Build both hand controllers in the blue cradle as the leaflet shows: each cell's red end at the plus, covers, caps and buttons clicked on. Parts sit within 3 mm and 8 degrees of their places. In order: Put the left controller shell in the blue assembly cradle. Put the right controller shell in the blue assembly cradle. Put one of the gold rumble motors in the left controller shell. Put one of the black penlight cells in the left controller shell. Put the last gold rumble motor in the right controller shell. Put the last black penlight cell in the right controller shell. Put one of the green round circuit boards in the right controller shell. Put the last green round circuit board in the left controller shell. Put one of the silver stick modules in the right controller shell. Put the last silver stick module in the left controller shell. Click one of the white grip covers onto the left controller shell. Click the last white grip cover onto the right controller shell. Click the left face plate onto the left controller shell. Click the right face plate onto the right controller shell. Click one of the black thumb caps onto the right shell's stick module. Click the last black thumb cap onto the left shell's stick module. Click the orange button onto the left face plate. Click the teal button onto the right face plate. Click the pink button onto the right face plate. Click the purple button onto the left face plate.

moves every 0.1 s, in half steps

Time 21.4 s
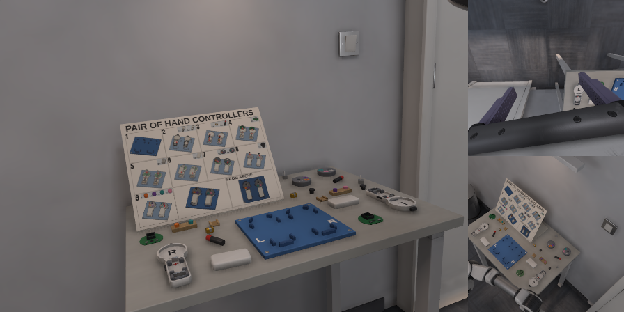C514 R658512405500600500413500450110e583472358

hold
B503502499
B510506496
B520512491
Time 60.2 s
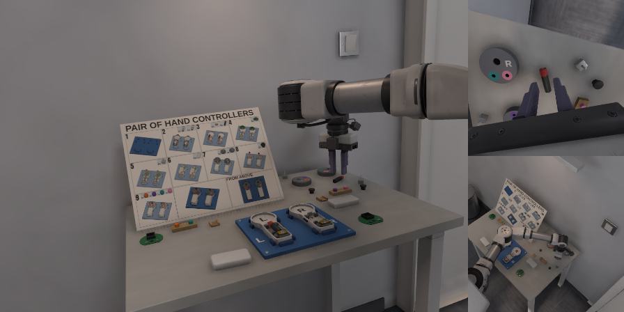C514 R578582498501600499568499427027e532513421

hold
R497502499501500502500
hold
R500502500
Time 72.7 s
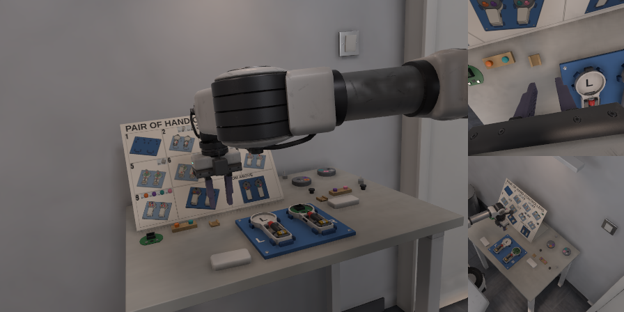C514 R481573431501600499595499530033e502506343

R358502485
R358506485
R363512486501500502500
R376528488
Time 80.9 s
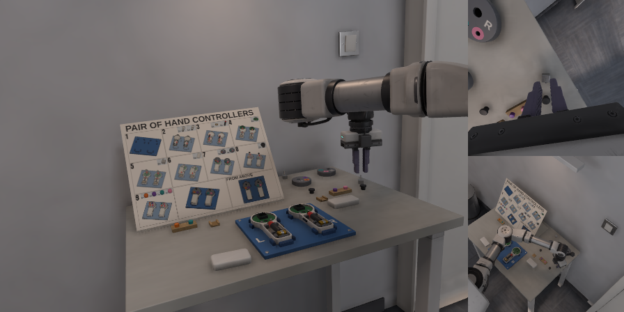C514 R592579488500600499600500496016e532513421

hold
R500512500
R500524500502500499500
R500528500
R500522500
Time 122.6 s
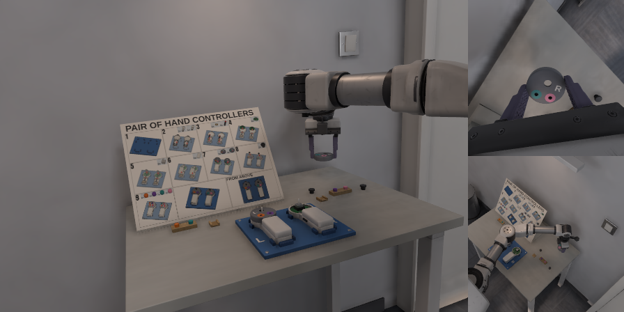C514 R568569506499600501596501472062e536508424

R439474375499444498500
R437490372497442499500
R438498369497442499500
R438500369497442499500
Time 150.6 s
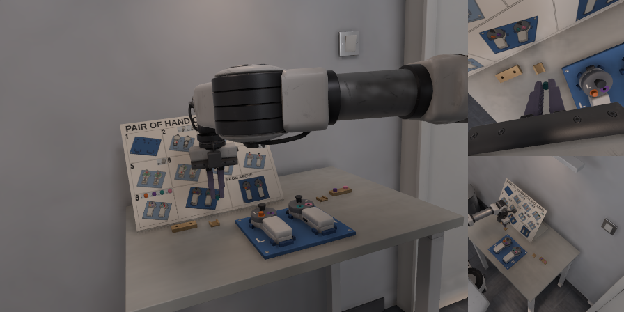C514 R485569436499600499599501512011e502506348

R633498488499506498500e501500471
R634500487499506498500e501504483
R634502487499506498500e500504493
R632508486499506498500
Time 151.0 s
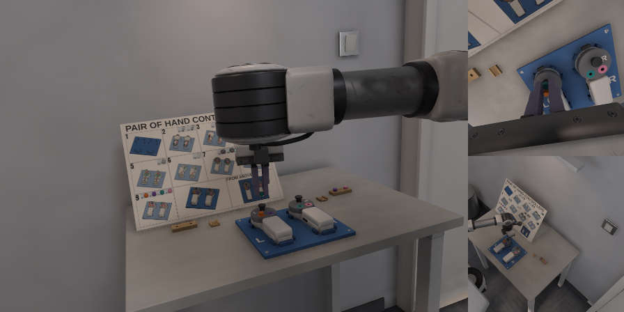C514 R513569433499600499600501507011e502505344

R619512489
R603518489499504498500
R571522495
R540522497
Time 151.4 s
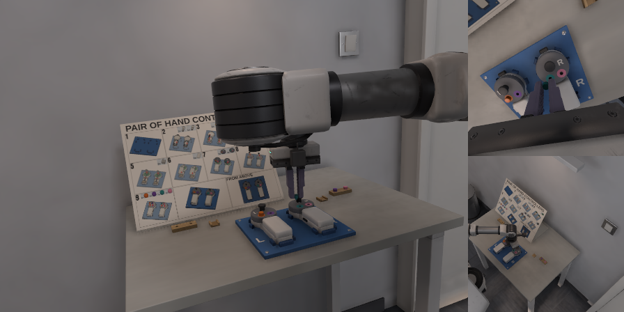C514 R531573431500600498600500505011e502506347

R516516500
hold
hold
hold
R500510500
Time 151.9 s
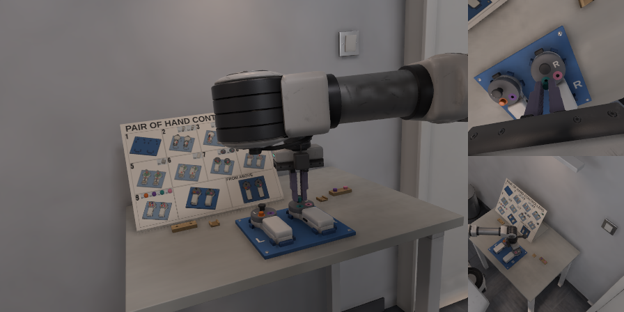C514 R532574431500600498600500505011e502508347

R500520500502502499500
R500520500
R499516498500500500500
R500514500
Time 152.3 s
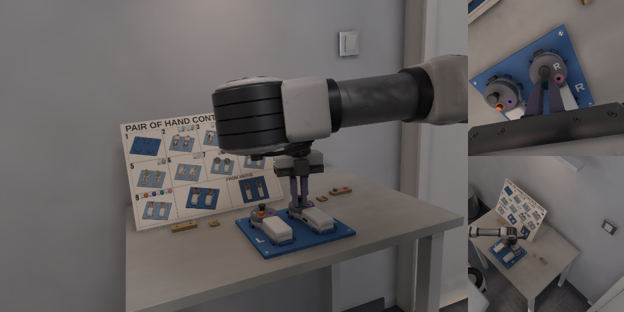C514 R532577431500600499600500504011e502509347

R500514500
hold
R500514500
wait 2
R500508500500500500510
R500502500500500500506
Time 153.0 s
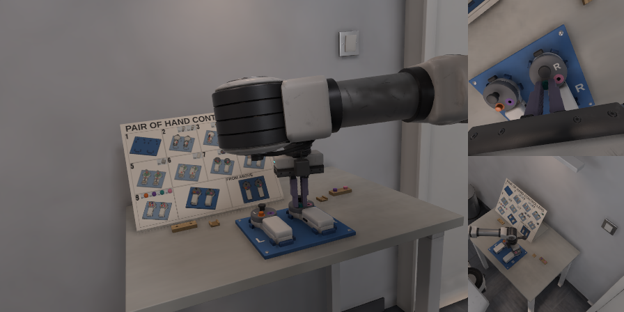C514 R532578431500600499600500504011e502510347

hold
hold
hold
hold
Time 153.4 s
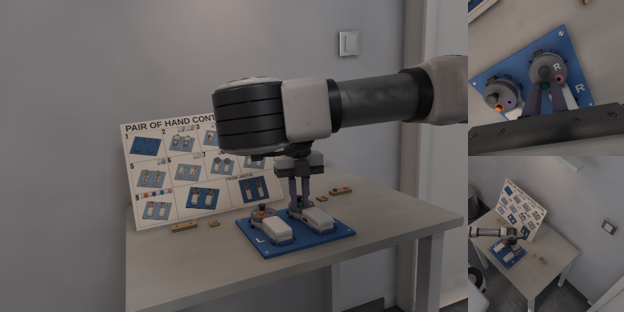C514 R532578431500600499600500504017e502510347

hold
hold
R501482502
R505466504500498500500
R522462522500492500500
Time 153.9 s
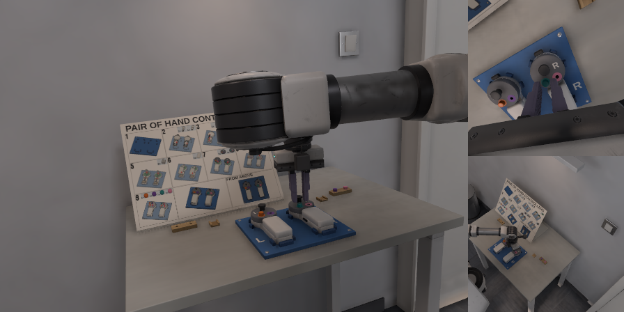C514 R533574432500600499600500506017e502508347

R544472542500484500503
R568482567500474500500e501500595
R585488584500468500500e509504620
R596494594500464500500e520506635
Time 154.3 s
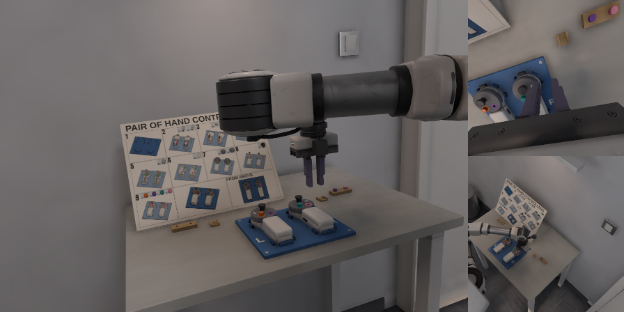C514 R548570446500600499597500524020e502507365

R600500596500462500500e532506635
R602508595502462499500e542508631
R598514593502464499500
R583532581502468499500
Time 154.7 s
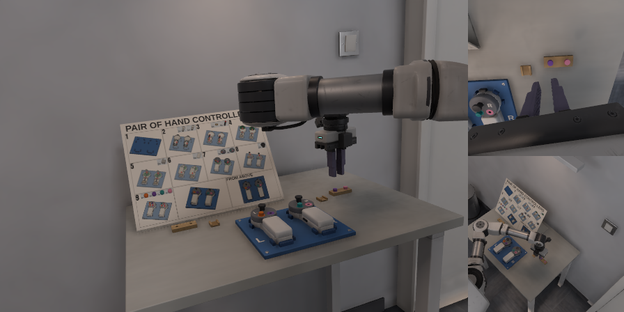C514 R568572466501600499587500549020e510508393

R566546563503474501500
R539552537503484501500
R515542517
R502524503500498500500
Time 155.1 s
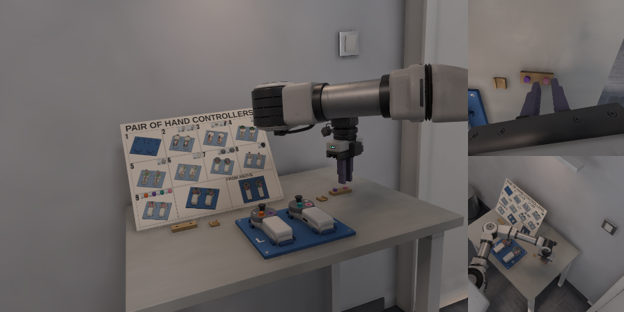C514 R575581473500600499582500557020e517513404

hold
hold
hold
R498514501
R498526501
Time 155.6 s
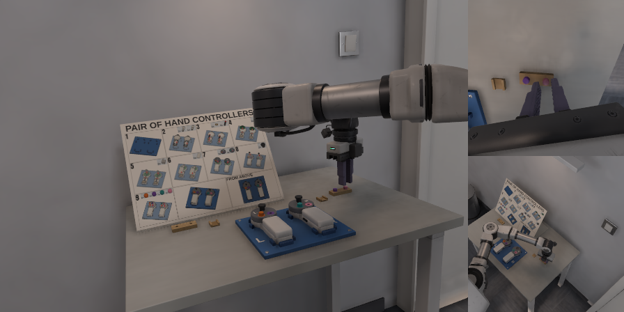C514 R575582473500600499582500557020e517514404

R500522500
R500510500502500499500
hold
hold
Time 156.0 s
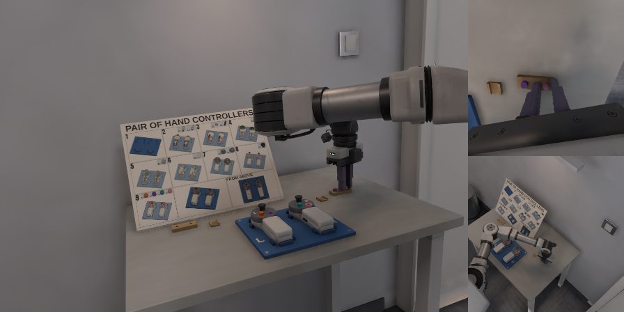C514 R575585473501600500582500557020e517515404

hold
R500500500500500500480
hold
hold
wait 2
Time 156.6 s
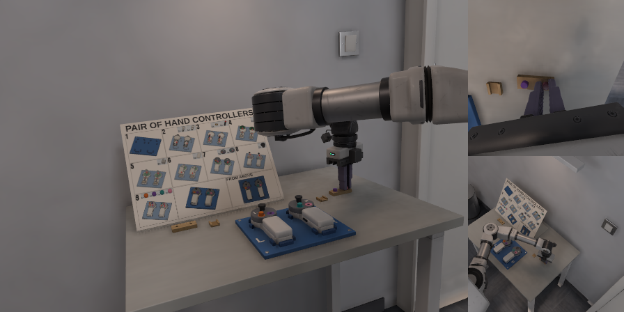C514 R575585473501600500582500557010e517515404

hold
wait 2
R500486500
R498470497
R489450490500496500500
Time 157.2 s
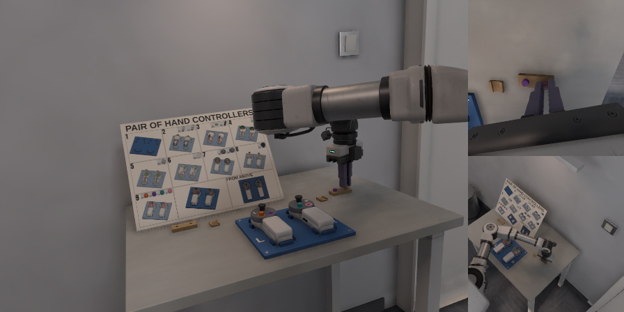C514 R575583473501600500582499557009e517514403

R477438477500488500500
R453440453500474500500
R433454428500462500500
R417474412499452498500
